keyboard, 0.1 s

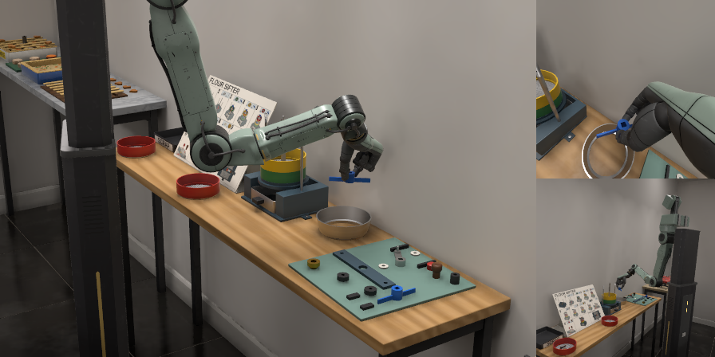R 217 796 2193, -23 94 24, 73 0 68, 8, tips 20 39 148, 21 78 150, 8 54 75, -13 51 67. Base. Camera 966, 0 35 94, 100 0 0

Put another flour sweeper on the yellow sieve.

> a9 r12 w16 e5 x8
